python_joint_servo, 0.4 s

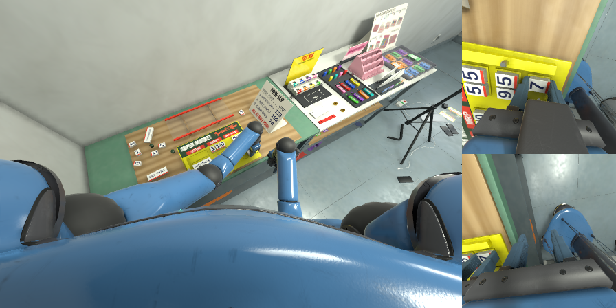R joints 0 -4 109 0 -106 -121, 410 -215 888, 0 0 -100, -86 -51 0, 47. L joints -36 32 55 0 -86 -25, 516 -98 856, 0 -1 -100, -87 -50 0, 39. Torso joints 762. Base. Camera 93 2 1667, 44 1 -90, 3 -100 0
right.servo_j([-0.001, -0.064, 1.909, 0.000, -1.842, -2.106])
right.gripper.move(0.047)
left.servo_j([-0.622, 0.551, 0.958, 0.004, -1.505, -0.428])
left.gripper.move(0.039)
torso.move(0.762)
base.move(0.000, 0.000, 0.000)

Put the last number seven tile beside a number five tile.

left.servo_j([-0.621, 0.551, 0.960, 0.004, -1.507, -0.429])
left.gripper.move(0.049)
